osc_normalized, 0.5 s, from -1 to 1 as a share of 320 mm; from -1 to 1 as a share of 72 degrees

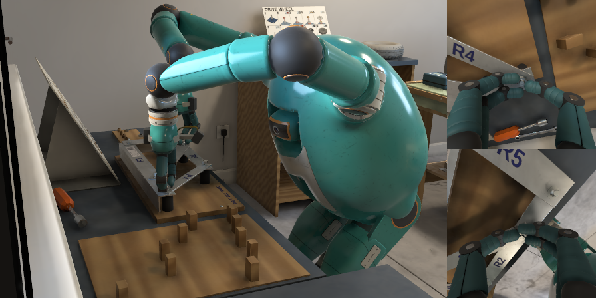R 387 -132 57, 1 0 -100, -82 -58 0, 2, tips 0 -12 129, 12 3 127, -12 12 131. L 520 164 56, 0 -1 -100, 39 92 -1, 3, tips 0 13 129, 12 -11 131, -12 -3 128. Base. Camera 830 1262 504, -36 -88 -30, -93 37 1

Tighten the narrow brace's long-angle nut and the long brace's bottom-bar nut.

[-0.013, -0.002, -0.003, 0.004, -0.002, -0.699, 1.00, 0.000, 0.003, 0.000, 0.000, 0.000, 0.000, 0.000, -0.004, -0.003, -0.007, -0.008, 0.000, 0.000, 0.000, -0.687, 1.00, 0.000, -0.007, 0.000, 0.000, 0.010, -0.002, 0.000, 0.005, -0.001, 0.000, 0.000, 0.000]
